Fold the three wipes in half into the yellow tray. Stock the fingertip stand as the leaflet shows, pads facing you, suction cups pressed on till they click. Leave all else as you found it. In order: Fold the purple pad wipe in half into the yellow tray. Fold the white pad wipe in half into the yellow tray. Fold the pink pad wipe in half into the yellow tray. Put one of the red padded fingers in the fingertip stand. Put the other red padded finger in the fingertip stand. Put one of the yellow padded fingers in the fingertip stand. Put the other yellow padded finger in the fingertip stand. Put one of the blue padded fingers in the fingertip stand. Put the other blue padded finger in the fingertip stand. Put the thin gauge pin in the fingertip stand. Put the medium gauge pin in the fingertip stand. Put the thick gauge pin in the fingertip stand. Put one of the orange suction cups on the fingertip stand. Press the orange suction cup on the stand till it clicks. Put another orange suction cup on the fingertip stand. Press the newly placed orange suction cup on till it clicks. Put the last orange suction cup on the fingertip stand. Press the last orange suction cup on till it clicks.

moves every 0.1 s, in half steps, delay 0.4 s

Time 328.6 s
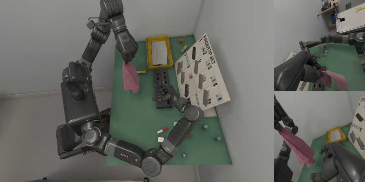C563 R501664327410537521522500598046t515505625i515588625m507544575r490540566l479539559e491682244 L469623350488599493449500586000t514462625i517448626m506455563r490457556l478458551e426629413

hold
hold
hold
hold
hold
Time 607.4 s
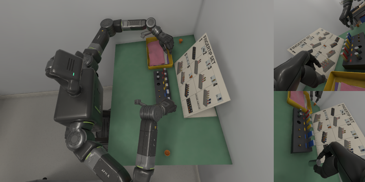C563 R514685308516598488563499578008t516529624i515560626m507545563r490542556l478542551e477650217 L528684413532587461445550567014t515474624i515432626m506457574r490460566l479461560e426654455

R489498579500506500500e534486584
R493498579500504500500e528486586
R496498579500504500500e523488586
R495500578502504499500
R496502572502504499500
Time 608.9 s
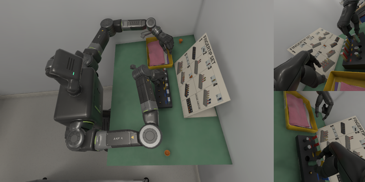C563 R508689358514598485571500570008t516529624i515560626m507545563r490542556l478542551e493647268 L528684413531587461445550567014t515474624i515432626m506457574r490460566l479461560e426654455

hold
R499496498
hold
hold
hold
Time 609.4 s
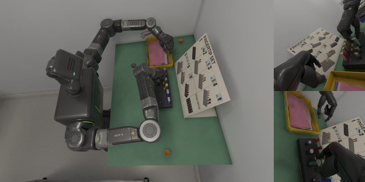C563 R508692363514598486571500570008t516529624i515560626m507545563r490542556l478542551e493648273 L528685413531587461445550567014t515474624i515432626m506457574r490460566l479461560e426654455

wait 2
R498500497
R498502497
R498504497
R498502497
R498502497
R499502498
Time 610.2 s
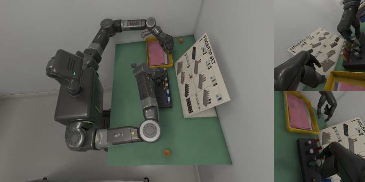C563 R508692363514598486571500570008t516529624i515560626m507545563r490542556l478542551e493648272 L528684413531587461445550567014t515474624i515432626m506457574r490460566l479461560e426654455

R497502499
R497502499
R496504498
R498504497
R499504498
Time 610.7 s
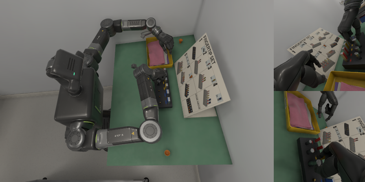C563 R508694362514598486571500570008t516529624i515560626m507545563r490542556l478542551e493649272 L528684413531587461445550567014t515474624i515432626m506457574r490460566l479461560e426654455

R499504498
R499504498
R499504498
R499504498
R498504497
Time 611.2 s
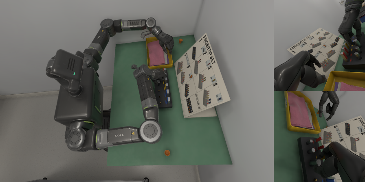C563 R508695362514598486571500570008t516529624i515560626m507545563r490542556l478542551e493650272 L528684413531587461445550567014t515474624i515432626m506457574r490460566l479461560e426654455

R496504498
R496504498t500514496r500501500
R497504499
R499504498
R499504498
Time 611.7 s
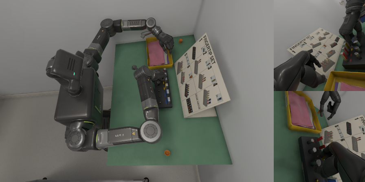C563 R508697362514598486571500570008t516529624i515560626m507545563r490542556l478542551e493651272 L528684413531587461445550567014t515474624i515432626m506457574r490460566l479461560e426654455

hold
R499496498
hold
hold
hold
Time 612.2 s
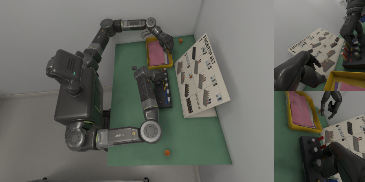C563 R508698363514598486571500570008t515529624i515560626m507545563r490543556l478542551e493652272 L528684413532587461445550567014t515474624i515432626m506457574r490460566l479461560e426654455

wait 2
R498498497t501512497i502489496
Rt501505499i501495499
Rt500499500i500501500
Rt500499500
Rt500498500i500501500
Rt500498500i500502500
Rt500496500i499505500
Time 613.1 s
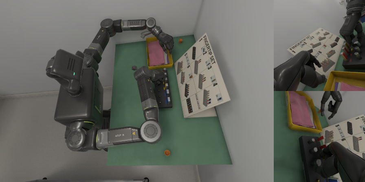C563 R508698362514598486571500570009t515529624i516562626m507545563r490543556l478542551e493652272 L528684413531587461445550567014t515474624i515432626m506457574r490460566l479461560e426654455

Rt500493500i499510499m500499505r500498503l500499501
Rt500495500i500508499m500499504r500498506l501498505
Rt500498500m500499507r500498505l500499504
Ri500501500m500500506l500499502
Rm499500505r500500502l501498503
Rm499500503r500500502
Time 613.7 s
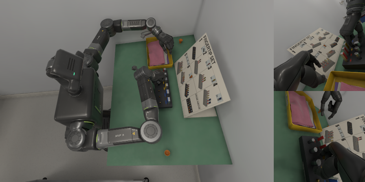C563 R508698362514598486571500570018t515523624i515568626m507544565r490542557l478541551e493652272 L528684413531587461445550567014t515474624i515432626m506457574r490460566l479461560e426654455

Rm500500502r500500502
Rr500500502l500500501
Rr500500502l500501501
hold
Rl500501501
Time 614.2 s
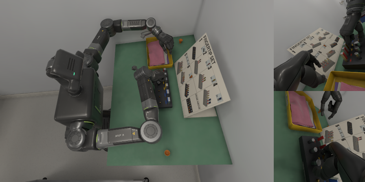C563 R508698362514598486571500570022t515521624i515573625m506543573r490540563l479538558e493652272 L528684413531587461445550567014t515474624i515432626m506457574r490460566l479461560e426654455

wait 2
R497480499
R496462498
R493448488499500498500
R490448476498498497500
R490462452497494495500
R491480433497492495500
R490494420496490493500e497494425
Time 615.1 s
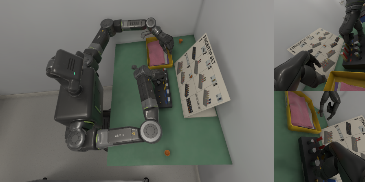C563 R508695363514598486571500570022t515521624i515573625m506543574r490540566l478539559e493650272 L529684413531587461445550567014t515474624i515432626m506457574r490460566l479461560e426654455

R487496419496490493500e494494420
R486496418496488493500e489494423
R488496417494488494500
R489496418494490494500
R489496418494490494500
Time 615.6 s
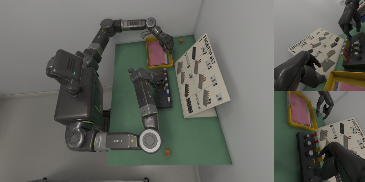C563 R506688351519597485568498574022t515521624i515573625m506543574r490540566l478539559e493647261 L528684413531587461445550567014t515474624i515432626m506457574r490460566l479461560e426654455

R489496418494490494500
R489496418496488493500
R489498418496488493500e460500414
R490500417496490493500
R492500416493490492500
